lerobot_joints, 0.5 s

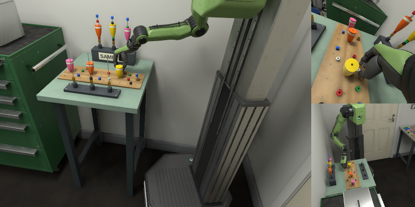R joints -19 29 107 -59 58, 383 -345 37, 6 8 -99, 77 -64 0, 17, tips 15 31 124, 24 63 126, 6 63 125, -10 40 66. Torso joints 852. Base. Camera 360 676 548, -14 -80 -59, -99 13 7
{"j1.pos": -19.1, "j2.pos": 28.6, "j3.pos": 107.1, "j4.pos": -58.7, "j5.pos": 58.1, "grip.pos": 18, "thumb_x.pos": 14.9, "thumb_y.pos": 30.7, "thumb_z.pos": 124.5, "index_x.pos": 24.0, "index_y.pos": 62.6, "index_z.pos": 125.6, "middle_x.pos": 6.0, "middle_y.pos": 62.8, "middle_z.pos": 125.2, "ring_x.pos": -10.0, "ring_y.pos": 40.3, "ring_z.pos": 65.9, "t1.pos": 852.4, "forward.pos": 0.0, "left.pos": 0.0, "turn_left.pos": 0.0}

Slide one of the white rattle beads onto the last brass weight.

{"j1.pos": -18.2, "j2.pos": 26.6, "j3.pos": 102.2, "j4.pos": -53.6, "j5.pos": 54.3, "grip.pos": 5, "thumb_x.pos": 15.0, "thumb_y.pos": 37.5, "thumb_z.pos": 123.5, "index_x.pos": 24.0, "index_y.pos": 56.6, "index_z.pos": 125.6, "middle_x.pos": 6.0, "middle_y.pos": 57.8, "middle_z.pos": 124.3, "ring_x.pos": -10.1, "ring_y.pos": 40.3, "ring_z.pos": 65.4, "t1.pos": 852.5, "forward.pos": 0.0, "left.pos": 0.0, "turn_left.pos": 0.0}
